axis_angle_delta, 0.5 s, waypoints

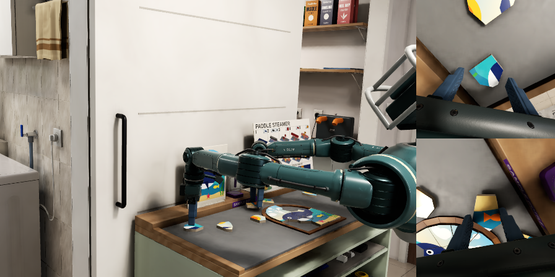R 613 -32 41, 2 0 -100, 91 -42 2, 47. L 626 293 48, 0 0 -100, -67 75 0, 74. Base. Camera -336 1215 520, 69 -71 -15, -71 -70 4

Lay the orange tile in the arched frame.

right position: -5.1 -0.2 2.2; rotation: -0.01 0.01 1.00 28.0; gripper: 4.2
left position: 0.0 0.0 0.0
base: 0.0 0.0 0.0
